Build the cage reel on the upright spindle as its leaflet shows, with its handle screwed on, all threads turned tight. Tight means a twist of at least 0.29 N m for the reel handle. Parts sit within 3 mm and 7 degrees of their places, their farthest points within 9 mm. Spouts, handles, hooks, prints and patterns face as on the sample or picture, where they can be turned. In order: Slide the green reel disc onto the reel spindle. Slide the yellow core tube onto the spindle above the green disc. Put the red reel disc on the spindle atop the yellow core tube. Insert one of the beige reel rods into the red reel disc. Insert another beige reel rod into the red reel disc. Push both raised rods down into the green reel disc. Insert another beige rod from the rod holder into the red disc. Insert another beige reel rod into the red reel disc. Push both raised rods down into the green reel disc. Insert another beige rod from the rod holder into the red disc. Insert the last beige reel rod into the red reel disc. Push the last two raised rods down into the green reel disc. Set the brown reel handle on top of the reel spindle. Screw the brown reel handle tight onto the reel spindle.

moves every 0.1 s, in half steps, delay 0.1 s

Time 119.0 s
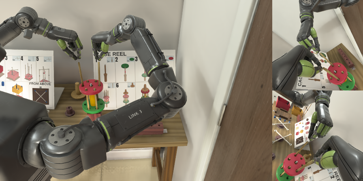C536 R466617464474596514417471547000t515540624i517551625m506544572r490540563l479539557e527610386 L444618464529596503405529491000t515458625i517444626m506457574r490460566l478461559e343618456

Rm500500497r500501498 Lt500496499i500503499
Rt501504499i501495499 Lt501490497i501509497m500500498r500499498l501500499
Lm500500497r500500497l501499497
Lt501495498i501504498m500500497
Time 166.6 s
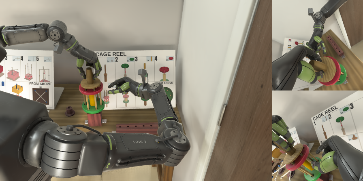C536 R477659465406534494494501600013t515528624i515568626m506544574r490540566l478539560e531641369 L455641463499600500400499502023t516473624i524434625m506435625r491459557l478459552e357601458

L496496499500602500500t500495499i500502499m500502499r500499500
L498496496500604500500t500501500i500499500m500499500r501501501l500500501
L498494496501568498500t500503500i500497500m500497500
L497496498501526498500t500505500i500495500m500495500
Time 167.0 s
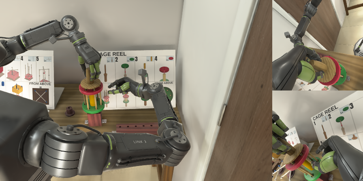C536 R477659465406534494494501600013t515528624i515568626m506544574r490540566l478539560e531641368 L455641463500600499428500569025t516473625i524433625m506434625r490458557l478458551e373612458

Lt500505500i500495500m500494500r500501502l501502502
Lr499499505l500501503
Lt500501500r499500505l500502505
Lm501500500l500501504
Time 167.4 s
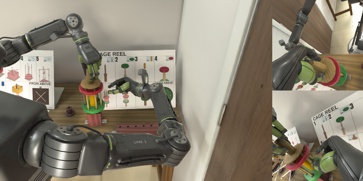C536 R477658465406534494494500600013t515528624i515568626m506544574r490540566l478539560e531641368 L455640463501600499437501577036t516479625i524428625m506428626r491460559l479460554e376612457

Lt499510500i500489500m501490500r500500502
Lt499522500i500477500m500478500r500500502l501500502
Lt500531499i500469499m500468500r500500502
Lt500524498r500500502l500500502
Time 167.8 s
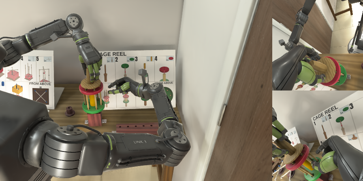C536 R477659465406534494494500600013t515528624i515568626m506544574r490540566l478539560e531641369 L455640463500600500436501577055t515488625i524417626m507418626r490459563l478461558e376612457

Ll500500501
Lt500504499i500497499m500496499r500501501
hold
hold
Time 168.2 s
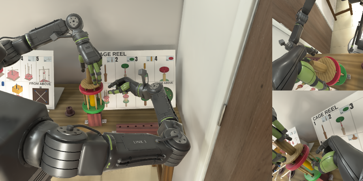C536 R477659465406534494494500600013t515528624i515568626m506544574r490540566l478539560e531641369 L455640463500600500436501577096t515512623i524395624m506394625r490460566l479461559e376612457

hold
R491500499 L498498499502456501500
R485502497 L498498499502410501500e421500509
R475506498 L494498498501398498500
R470508499 L495498497499402497500
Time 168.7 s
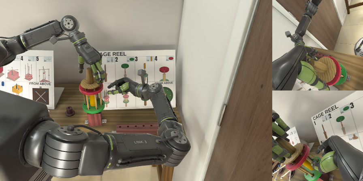C536 R476659465406534494494501600013t515528624i515568626m506544574r490540566l478539560e531641369 L456641464499600501415499552096t515512623i524394624m506393625r490460566l479461559e368612458

R470512499 L498498496499406497500
R470510499 L499498497500408500500e475460498
R476508500 L501498498500406500500e498476499
R483506503 L500498500499402497500
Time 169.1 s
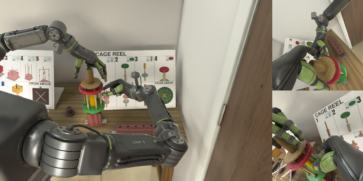C536 R470662465406534494493500600013t515528624i515568626m506544574r490540566l478539560e530643369 L455641463499600500401499483096t515512623i524394624m506393625r490460566l479461559e357606458

R488502507 L498498499499398497500
R493500510 L498496499501396498500
R497498508 L500496500500394500500e579466491
R498498506 L500498500500394500500
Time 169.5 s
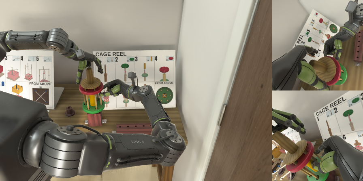C536 R467663466406534494494501600013t515528625i515568626m506544574r490540566l478539560e528644371 L455641463500600500440500420096t515512623i524394624m506393625r490460566l479461559e365602458

L499498497500394500500e593450474
L498498496499394502500e590424460
R498496499t499501500 L496496499502394501500e590444457
L496496499502394501500
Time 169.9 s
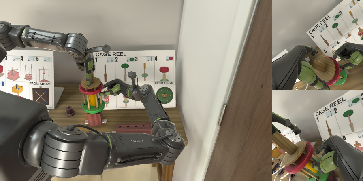C536 R467663467406534494493501600013t515527625i515568626m506544574r490540566l478539560e528644372 L455641463500600499516499401096t515512623i524394624m506393625r490460566l479461559e384590453

R497498501 L498500499500414500500e565506472
Rt500502499 L497510501500456500500
L496518502
L496530499
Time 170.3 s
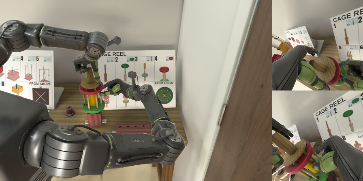C536 R467663468406534494494501600013t515528625i515568626m506544574r490540566l478539560e528644372 L455641463500600500569500428096t515512623i524394624m506393625r490460566l479461559e397589447

L497532501
L499524502
L498514499
Rt501501500
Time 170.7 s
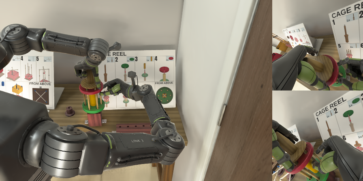C536 R467663468406534494494500600012t514529624i515568626m506544574r490540566l478539560e528644372 L455648464500600500569500428096t515512623i524394624m506393625r490460566l479461559e397593448

hold
Lt500496501i500506501m500505500
Lt500488501i500515501m500512500
Rt501500501 Lt500489501i500508501m500512500
Lt500495500i500506500m500505500
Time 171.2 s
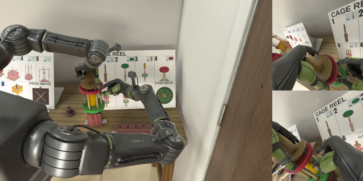C536 R467663467406534494494500600012t515529624i515568626m506544574r490540566l478539560e528644372 L455649464500600500569500428092t515507624i524401625m506399625r490460566l479461559e397593448

Lt500501500i500501500m500505500
Lt501485502i499509501m500507500r500499499l500500499
Rt500500499 Lt502465499i499516501m500515499r500500497l500500497
Lt503452495i499522500m500520498l501500497
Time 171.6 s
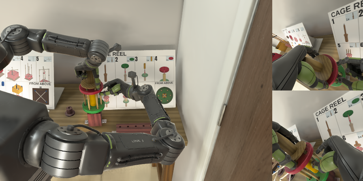C536 R467663468406534494494501600012t515528625i515568626m506544574r490540566l478539560e528644372 L455649464500600500569500428081t515503624i524407625m506406625r490460566l479461559e397593448

Li498522500r500500497
Lt502456494i498523499m500521497r500500497l501499498
Lt502458495l501499498
Lt502459496i498522500m500520498r500500497l500500498
Lt503460496i497521500r500500497l500500498
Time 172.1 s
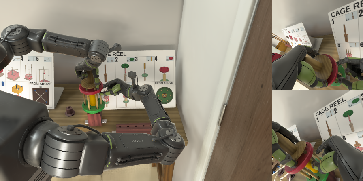C536 R467663468406534494494500600012t515528624i515568626m506544574r490540566l478539560e528644372 L455649464500600500569500427078t515500625i525407625m506407625r490460561l479460555e397593448

Lt503461496i497520500m500518498l500500498
Lt503462496r500499498l500499498
Lr500499498l500499498
R496498499 L496496499
Lt502463497i498519500r499499499l500499499
Lt502465497i498518500m500517498
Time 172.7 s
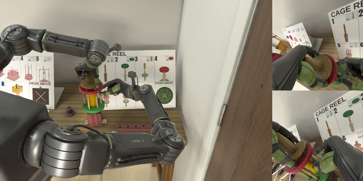C536 R467663468406534494494500600012t515528624i515568626m506544574r490540566l478539560e528644372 L455649464500600500569500427078t515500625i524407625m506407625r490459557l478459551e397593448

Lt502466498m501516499r499498499
hold
L496496499500518500500t502467498i498517500m501515499e490484500
L496496499500556500500
L496498499500584500500e438476520
L496498499500594500500t502468498
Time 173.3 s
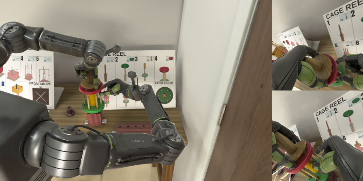C536 R467663468406534494494501600013t515528624i515568626m506544574r490540566l478539560e528644372 L455649464500600500553500415078t515500625i524407625m506406625r490457556l478458551e393590449

L498498499500596500500
L498498499498596499500e419498520
L498498499498594499500t500469499
L497498498500594500500
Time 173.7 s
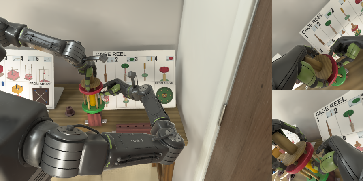C536 R467663468406534494494500600013t515528624i515568626m506544574r490540566l478539560e528644372 L455649464500600500484500401078t516500625i524407625m506407625r490457556l478458551e376588454

L497498498500594500500
L498498499498594499500e434526508
L498498499497590501500
L497498498497586501500t500467498m501516499
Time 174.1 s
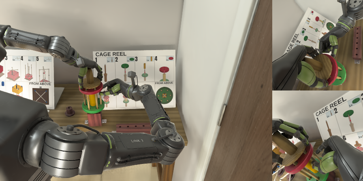C536 R467663468406534494494501600013t515528624i515568626m506544574r490540566l478539560e528644372 L455648464500600501423500436078t516500625i524407625m506407625r490457556l478458551e360593457

L497498498497582501500
Rt499501500 L498498499497580501500t500466497i498519500
Rt499501501 L498496499497580501500e520572509
L497496498499578502500
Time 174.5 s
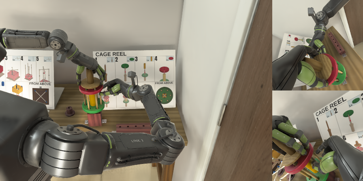C536 R467663468406534494494501600013t515527624i515568626m506544574r490540566l478539560e528644372 L455648464500600501400500493078t516500625i524406625m506406625r490457556l478458551e355600458

R497498501t500503500 L496498499499576502500t498467498
L498496499499566502500t496469498i498518500
Rt500505499 L498496499502552501500t495471499m501515499
Rt500506499 L496496499502536501500
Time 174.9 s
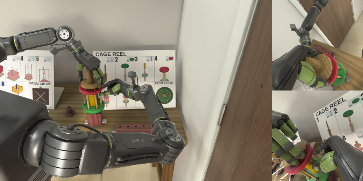C536 R467663467406534494493501600016t515525625i515568626m506544574r490540566l478539560e528644372 L455649464501600499411501546078t518499625i523406625m506406625r490457556l478458551e363611459

Rt501507499 Lt493470499i500517501
hold
Rt501508498 Lt492467497i500519500m502516498
Lt492463496i499522500m502519498
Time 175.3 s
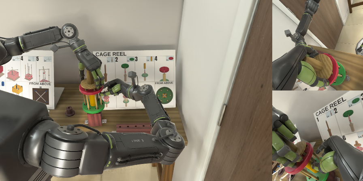C536 R467663467406534494493501600015t515525625i515568626m506544574r490540566l478539560e528644372 L455649464501600500419501558078t519499625i523406625m505406625r490457556l478458551e367612459

Rt501509498 L496496499502512501500t492459495i499524500m502521498
L496496499502524501500t492460495i499523500
Rt501510498 L496496499500528500500t492461495m502520498
L496496499500524500500t492461495
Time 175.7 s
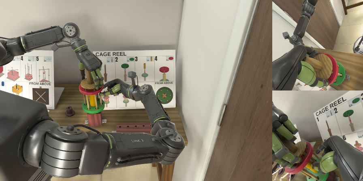C536 R467663467406534493493501600015t515526625i515568626m506544574r490540566l478539560e528644372 L455649464500600500425500566078t518499625i523406625m505406625r490457556l478458551e369612458

L496496499502518501500
Rt501511497 Lt491462495
hold
Rt501512497 Lt489463495i500522500m503520498
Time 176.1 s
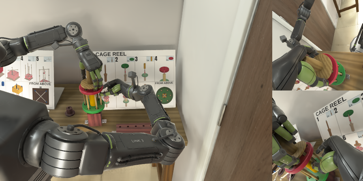C536 R467663467406534493493501600014t515526625i515568626m506544574r490540566l478539560e528644372 L455649464500600500430500572078t518499625i523406625m505406625r490457556l478458551e372612458

hold
R496496502 Lt494481500i500511501m502510500
R497496501t501512497 Lt501500500i499500500m499500500
R499496497t501512497 Lt501502500i499498500m500498500
R502496494t501512497 Lt500504500i500496500m500496500
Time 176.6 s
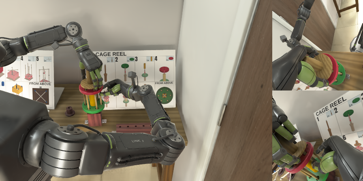C536 R467663467406534493493501600011t515529624i515568626m506544574r490540566l478539560e528644372 L455648464500600500430500572080t519500625i523405625m504405626r490457556l478458551e372612458

R513492492t501508498 L498494499t498509499i500493500m501491500r500501502l500501501
R529484496t501505499 L499490497t498509499i500496501m501491500r501503503l500501503
R542482499t500497501 L498474496t498506499i500496500m502494500r500502506l500501503
R546480500t500491502 L497448498i500498500r500501504l501502506
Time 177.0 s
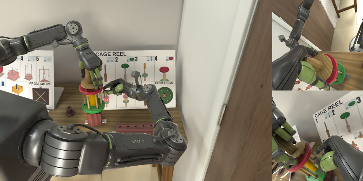C536 R472661466406534494493500600002t516539622i515568626m506544574r490540566l478539560e529643370 L455647464500600500431500573096t516510624i523398625m505396626r490460558l478459553e372612458

R540482501t500491502 L493432495t499500500m501500500r500500503l500500503e504460498
R533484501t500493502 L489428488r500500502l500500503
R523488499e505488503 L479432478r500500502l500500502
R513490499 L468440469r500500502
